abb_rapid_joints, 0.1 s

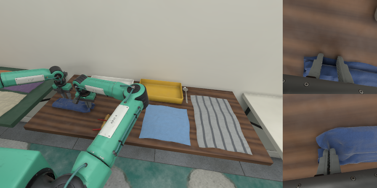R joints 100 22 -104 90 -88 74 -112, 645 -49 22, 14 4 -99, 1 100 4, 3. L joints 98 25 -104 75 -84 78 -135, 715 137 14, 7 -1 -100, -8 -100 0, 30. Torso joints 472. Base. Camera -41 -431 698, 78 4 -62, 8 -100 4
T_ROB_R: MoveAbsJ [100.1,22.1,-104.1,89.9,-87.6,74.5,-111.6], vmax, fine, tool0;
T_ROB_R: g_MoveTo 2.6;
T_ROB_L: MoveAbsJ [97.5,24.8,-103.8,74.9,-83.6,78.4,-135.4], vmax, fine, tool0;
T_ROB_L: g_MoveTo 30.3;
Set_torso [471.7];
Set_base [0.0,0.0,0.0];

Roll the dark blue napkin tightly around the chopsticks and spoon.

T_ROB_R: MoveAbsJ [100.1,22.0,-104.1,89.9,-87.6,74.5,-111.6], vmax, fine, tool0;
T_ROB_R: g_MoveTo 4.7;
T_ROB_L: MoveAbsJ [97.2,24.1,-103.7,73.2,-83.4,78.5,-136.4], vmax, fine, tool0;
